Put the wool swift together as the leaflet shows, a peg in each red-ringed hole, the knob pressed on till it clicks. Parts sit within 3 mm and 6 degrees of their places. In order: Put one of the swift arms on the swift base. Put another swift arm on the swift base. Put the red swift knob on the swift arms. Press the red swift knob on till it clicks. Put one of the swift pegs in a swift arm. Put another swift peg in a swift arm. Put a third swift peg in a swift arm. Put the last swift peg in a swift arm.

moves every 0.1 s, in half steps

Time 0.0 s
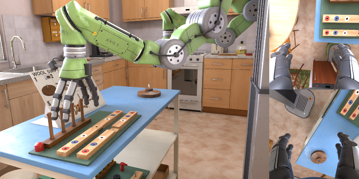C513 R543540561498600497401498486126t518426647i518574647m482574647r482426647e613506541 L454551405495600501538501593126t518574647i518426647m482426647r482574647e525515431

R503500501 L503498501t500499500i500501500m500501500r500499500
R499500507500502500500 L516498491500504500500t500494500i500506500m500506500r500494500
R493498514500504500500 L536500473498512501500t500488500i500512500m500512500r500488500
R488498523500506500500 L557502451498522501500t500488500i500512500m500512500r500488500
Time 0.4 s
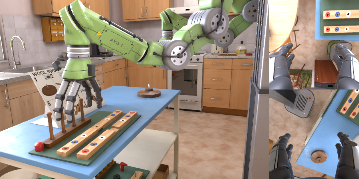C513 R541540563498600497401498488126t518426647i518574647m482574647r482426647e611505542 L459552401495600500543502590115t518565647i518435647m482435647r482565647e527516430

R484498529500508500500 L573504437498528501500t500491500i500511500m500511500r500489500
R481500532501508502500 L583504431496530502500t500494500i500511500m500511500r500489500
R480500533501508502500 L584504428496532502500t500495500i500511500m500511500r500489500
R480500535501508502500 L584504428496532502500t500495500i500511500m500511500r500489500
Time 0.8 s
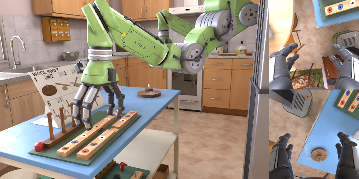C513 R537540569498600497400498494126t518426647i518574647m482574647r482426647e605506544 L476553386493600500563505578093t518556647i518448647m482448647r482552647e538519427

R480498535500508500500 L584506428496532502500t500494500i500511500m500511500r500489500
R480500535500508500500 L584506428496532500500t500492500i500511500m500511500r500489500
R483498536501510502500 L583504426496532500500t500492500i500511500m500511500r500489500
R483498536501510502500 L586504427496530500500t500491500i500511500m500511500r500489500
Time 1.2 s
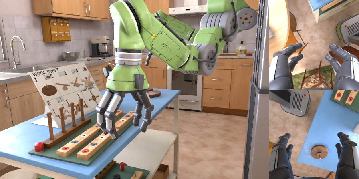C513 R532540576498600497400498501126t518426647i518574647m482574647r482426647e599505547 L493554370491600499579507561071t518548647i518460647m482460647r482540647e547520423

R485498535501508502500 L586506427496530500500t500491500i500505500m500505500r500495500
R486498537501508502500 L584504428496532500500t500491500i500505500m500505500r500495500
R486500539500508500500 L584506428496532500500t500490500
R486500537500508500500 L584504428496532500500t500496499i500510498m500510498r500490498
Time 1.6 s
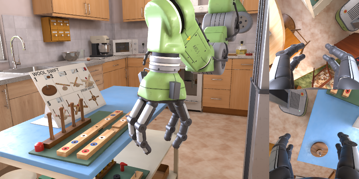C513 R529540584498600497400498507126t518426647i518574647m482574647r482426647e593505551 L511556355491600499591509541054t518536647i518466647m482466647r482534647e553519419

R487498536503508501500 L584504428496532500500t500484496i500527492m500527492r500473492
R490498533503508501500 L577502436496528502500t500497499i500503499m500503499r500497499
R491498528501506502500 L563504448496522502500t500500501i500492502m500492502r500508502
R495500519500504500500 L542500466496514500500i500484504m500484504
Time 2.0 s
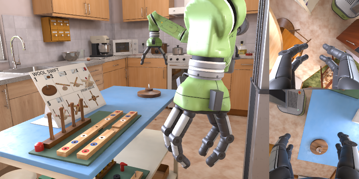C513 R526540590497600498401498512126t518426647i518574647m482574647r482426647e589505554 L525557342489599499597511523043t518532646i518472646m482472646r482528646e558517412

L519500487
hold
L501498502
hold
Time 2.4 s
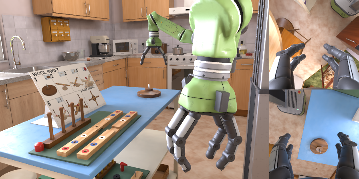C513 R526540591498600498401498512126t518426647i518574647m482574647r482426647e588505555 L526557341490599498597510521051t518533647i518467647m482467647r482533647e559517411

hold
hold
R505500502 L503496503
hold
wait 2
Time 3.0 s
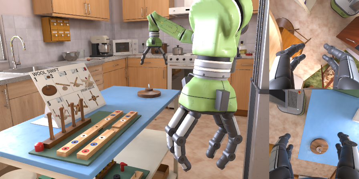C513 R526540591498600498401498512126t518426647i518574647m482574647r482426647e588505555 L526556341490599498597510522051t518533647i518467647m482467647r482533647e559517411

B501498496
B503492486
L503498503 B507484472
B510477459
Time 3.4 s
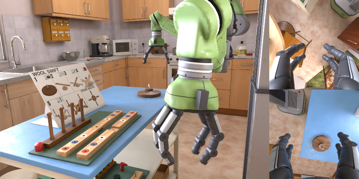C513 R532539599498600499402498518126t518426647i518574647m482574647r482426647e591505559 L518557349490599499598510516051t518533647i518467647m482467647r482533647e555517417

R502504513 B513470447
B514464437
B516460430
B516458426
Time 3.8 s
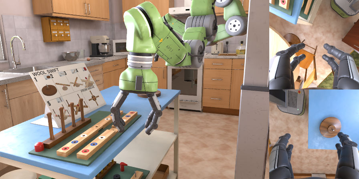C513 R554540630497600498407498536126t518426647i518574647m482574647r482426647e604505577 L493556387490599500599510497051t518533647i518467647m482467647r482533647e544517443

B516457423
B516457424
B516459428
B515463435
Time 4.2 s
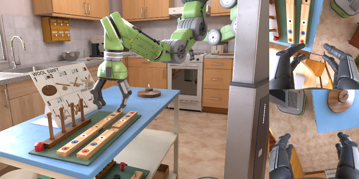C513 R587540657497600499417498555126t518426647i518574647m482574647r482426647e624505595 L475556434490599503596510476051t518533647i518467647m482467647r482533647e536517478

B512468443
B510475454
R500496493 B508482468
B505490482
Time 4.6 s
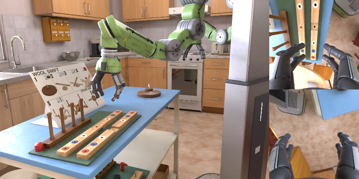C513 R608540670496600499424498565126t518426647i518574647m482574647r482426647e638505604 L470556461490599503593510464051t518533647i518467647m482467647r482533647e535517500

hold
hold
hold
hold
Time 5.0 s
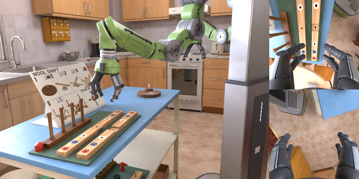C513 R607539669497600500424498565126t518426647i518574647m482574647r482426647e639505605 L468557461491599504593510464051t518533647i518467647m482467647r482533647e535517502

hold
hold
hold
hold
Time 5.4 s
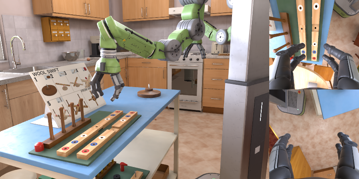C513 R608540670497600499424498565126t518426647i518574647m482574647r482426647e639505605 L469556462490599504593510464051t518533647i518467647m482467647r482533647e535517502

hold
hold
R503508499e500508500 L503506499e500508500
R504522500e500524500 L504520500e500524500
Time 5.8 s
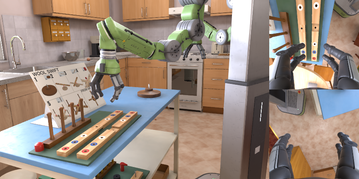C513 R607541669497600499424498565126t518426647i518574647m482574647r482426647e639506605 L469558462490599504593510464051t518533647i518467647m482467647r482533647e535517502

R504540500e500540500 L503536502e500538500
R503550502e500548500 L502548501e500546500
R502556501e500554500 L503556499e502550501
R503552499e500552500 L503552499e502550501
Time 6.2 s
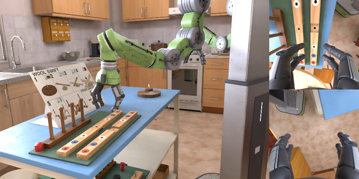C513 R607552670497600499424498565126t518426647i518574647m482574647r482426647e639516605 L469569462491599504593510464051t518533647i518467647m482467647r482533647e535527502

R503546499e500548500 L503546499e500548500
R503540499e500542500 L501538498e498544499
R503530499e500534500 L503528499e498540499
R503514499 L503512499
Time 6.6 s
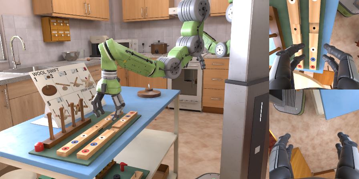C513 R607559669497600500424498565126t518426647i518574647m482574647r482426647e639525605 L469576462490599504593510464051t518533647i518467647m482467647r482533647e535536502

hold
hold
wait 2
E501500
E516498
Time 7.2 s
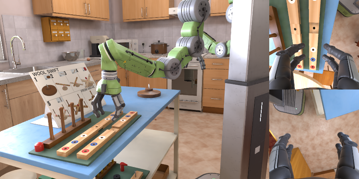C513 R607559669497600499424498565126t518426647i518574647m482574647r482426647e639525605 L469576462490599504593510464051t518533647i518467647m482467647r482533647e535537502

E544496
E578492
E606490
E621488
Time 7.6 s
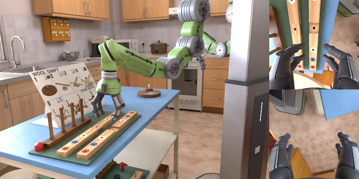C513 R607559669497600499424498565126t518426647i518574647m482574647r482426647e639525605 L469576462490599504593510464051t518533647i518467647m482467647r482533647e535537502

E618488
E597490
E562494
hold
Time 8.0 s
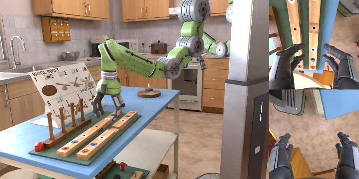C513 R607559669497600499424498565126t518426647i518574647m482574647r482426647e639525605 L469576462490599504593510464051t518533647i518467647m482467647r482533647e535537502

hold
hold
hold
hold
hold
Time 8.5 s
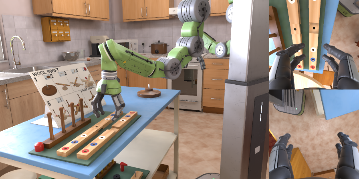C513 R607559669497600499424498565126t518426647i518574647m482574647r482426647e639525605 L469576462490599504593510464051t518533647i518467647m482467647r482533647e535537502

L499520502
L493546506
L493568504
L493576504
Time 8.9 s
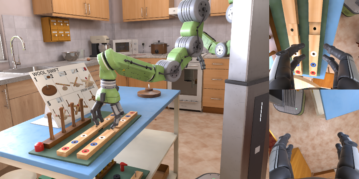C513 R607559669497600499424498565126t518426647i518574647m482574647r482426647e639525605 L467587462491600504593510464051t518533647i518467647m482467647r482533647e535540503

L495566503
L499548502
L500532500
L502522501
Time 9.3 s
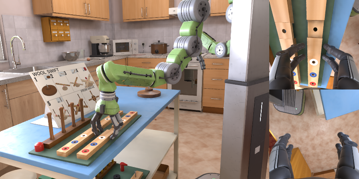C513 R607559669497600499424498565126t518426647i518574647m482574647r482426647e639525605 L466597463491599504593510464051t518533647i518467647m482467647r482533647e535543503

hold
L502502499
R502500499
hold
Lt500497500i500503500m500503500r500497500
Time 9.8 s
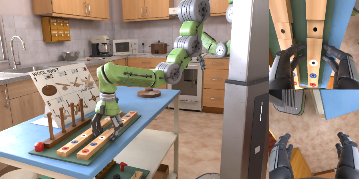C513 R608560670497600499424498565126t518426647i518574647m482574647r482426647e639525605 L466598463491599504593510464051t518533647i518467647m482467647r482533647e535543504

Lt500491500i500509500m500509500r500492500
Lt500493500i500506500m500506500r500494500
Lt500485496i500521494m500521494r500478494
Lt500472488i500538482m500539482r500461482
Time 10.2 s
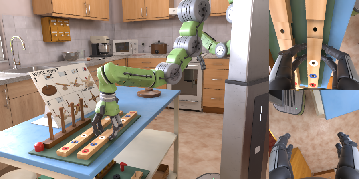C513 R608560669497600499424498565126t518426647i518574647m482574647r482426647e639525605 L466598463491599504593510464035t518526646i518474646m482474646r482525646e535543504

Lt500464481i500549471m500549471r500452471
L502496499t500465482i500547472r500453472
L502486499i500547473m500547473r500454474
L504470501t500466483
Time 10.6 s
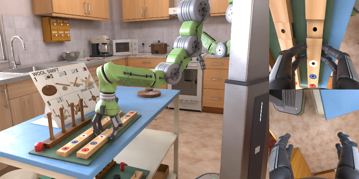C513 R607559669497600500424498565126t518426647i518574647m482574647r482426647e639525605 L466597463490599504593510464033t518524645i518475645m482475645r482524645e535543504

L509442502
L515420510500504500500
L520430542500512500500
L524456581499522498500
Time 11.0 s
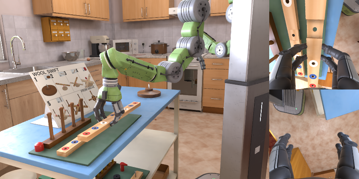C513 R607559669497600500424498565126t518426647i518574647m482574647r482426647e639525605 L469584469490599503590511459033t518524645i518475645m482475645r482524645e537541506

L526478605499526498500
L526486611499528498500
L526492611501528496500
L526492611501528496500
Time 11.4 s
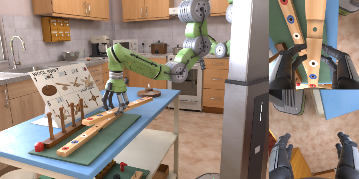C513 R607560670497600499424498565126t518426647i518574647m482574647r482426647e639525605 L474581492492600503580508441033t518524645i518475645m482475645r482524645e545544516

L526492611501528498500
L526492611501528498500
L526492613501530498500
L527492611501530498500
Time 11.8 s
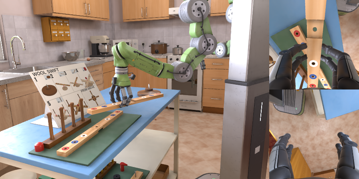C513 R607560669497600500424498565126t518426647i518574647m482574647r482426647e639525605 L479580516494600504566507426033t518524645i518475645m482475645r482524645e553544523

L527492611503528497500
L526492611503528497500
L526492611501528498500
L526492611501528498500
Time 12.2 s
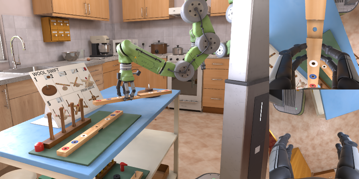C513 R608560670497600499424498565126t518426647i518574647m482574647r482426647e639525605 L484578539496600504550506414033t518524645i518475645m482475645r482524645e558544527

L526490611501528498500
L526490611503528497500
L526492611503528497500
L526492611504530499500
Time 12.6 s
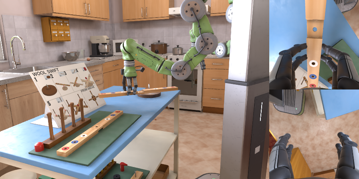C513 R608560670497600499424498565126t518426647i518574647m482574647r482426647e639525605 L489577562498600505532506405033t518524645i518475645m482475645r482524645e557543531

L527490611504530499500
L527490611503528497500
L526490611501528498500
L526490611502528499500
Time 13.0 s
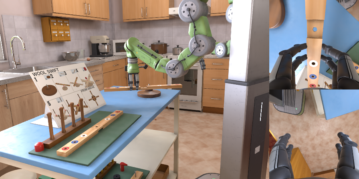C513 R608560670497600500424498565126t518426647i518574647m482574647r482426647e639525605 L494575586499600506512506401033t518524645i518475645m482475645r482524645e552542538

L526490611504528499500
L526490611503528497500
L526490611503528497500
L527490611504528499500
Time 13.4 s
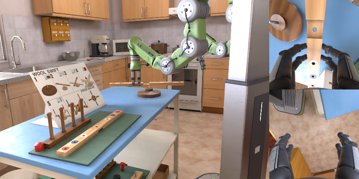C513 R608560670497600500424498565126t518426647i518574647m482574647r482426647e639525605 L499574609502600506492506401033t518524645i518475645m482475645r482524645e547540550

L527490611504530499500
L527488611504530499500
L526488611504528499500
L525490609506528498500
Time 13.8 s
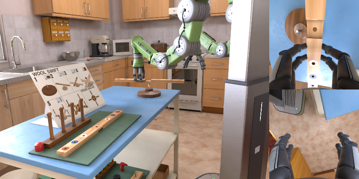C513 R608560670497600500424498565126t518426647i518574647m482574647r482426647e639525604 L505573633504600507471507405033t518524645i518475645m482475645r482524645e543535565

L524496599506526498500
L521504586504522499500
L513516550
L505522517504504501500
